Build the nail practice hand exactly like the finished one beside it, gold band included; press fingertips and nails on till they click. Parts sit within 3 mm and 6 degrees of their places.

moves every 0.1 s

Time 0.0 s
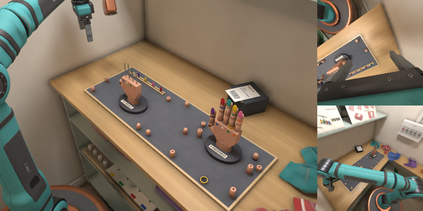C542 R426633506500600500456500590110

R499499498500500500460
R502499495500499500460
R507498489500497500460
R517498476500493500460
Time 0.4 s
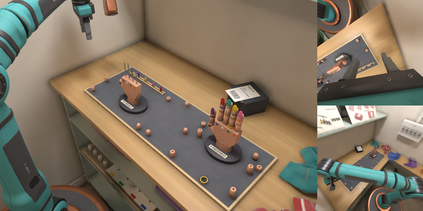C542 R427633504500600500454500589054

R528498462500488500473
R540498447500484500500
R548499437500481500500
R552501431500479500500
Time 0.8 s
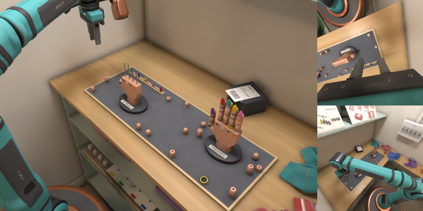C542 R440633488500600500439500580037

R554504428500478500500
R555511427500477499500
R555517427500477499500
R555524428500477499500
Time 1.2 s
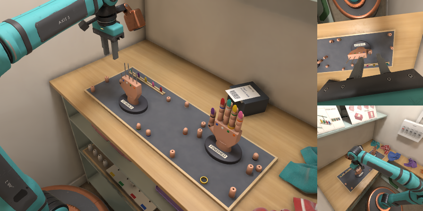C542 R458637465499600501421499562037

R555528429500478499500
R554531429500478499500
R554532429499478499500
R554532429499478499500
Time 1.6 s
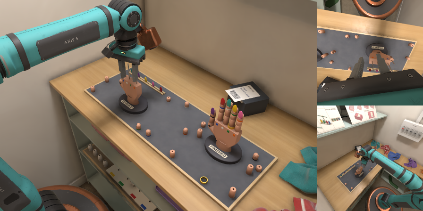C542 R476646443499600501409499541037

R554532429499478499500
R554532429499478499500
R554533429499478499500
R554533429499478499500
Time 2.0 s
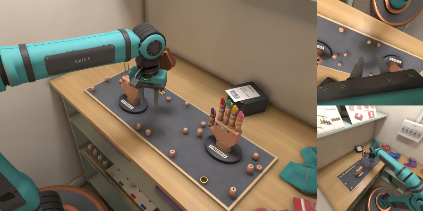C542 R493657421499600501402499517037

R554533429500478499500
R555532429500477499500
R555533429499477499500
R554533429499478499500
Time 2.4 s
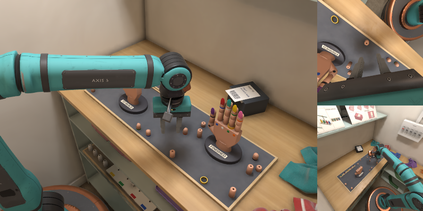C542 R511668399500600501400500492037

R554533429499478499500
R552532431499479499500
R549530435499480500500
R541525446499483500500
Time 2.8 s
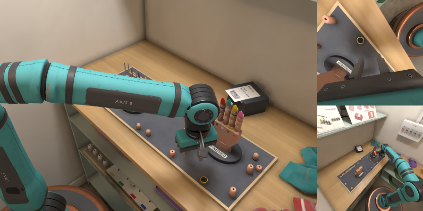C542 R527678377499600501405500469037

R531518460499488499500
R519510476499492499500
R509504488
hold
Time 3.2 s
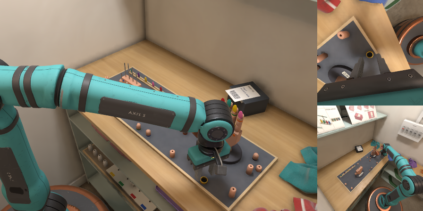C542 R534682369500600501408500461037

hold
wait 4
R498498501
hold
hold
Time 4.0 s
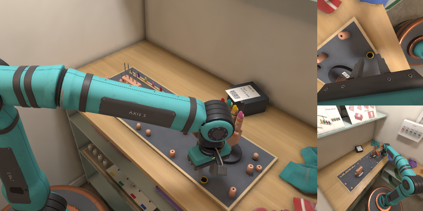C542 R534682369500600500408500461037

hold
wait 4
R499502501
R499505501
R499511501
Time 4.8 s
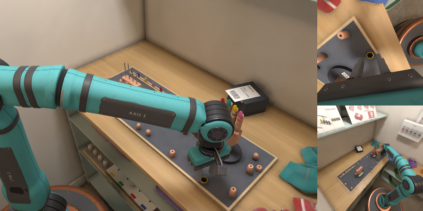C542 R534683369500600500408500461037

R499516501
R499516501
R499512500
R499507500
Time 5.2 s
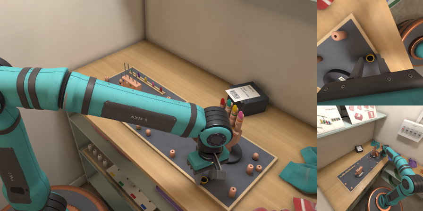C542 R534688369500600500408500461037

hold
hold
R499499500500500500463
hold
